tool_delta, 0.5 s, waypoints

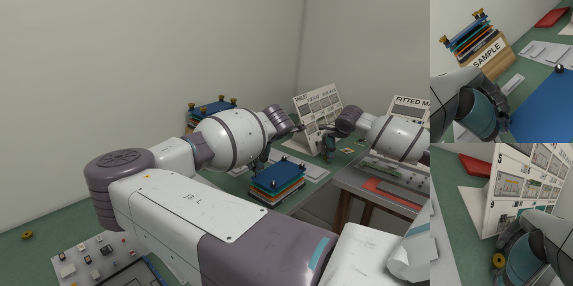R 509 587 1045, 1 100 -1, 17 1 99, 44, tips 21 26 153, 33 90 154, 9 90 154. L 134 486 794, 0 100 4, 41 3 -91, 7, tips 21 -42 152, 35 -70 154, 9 -70 154. Base. Camera 1466, -1 44 90, 100 3 0

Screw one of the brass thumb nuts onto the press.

R500500510500500500501t500500500i500501500m500501500 L500501523501501500493t502485495i498509497m499506497 B500500500
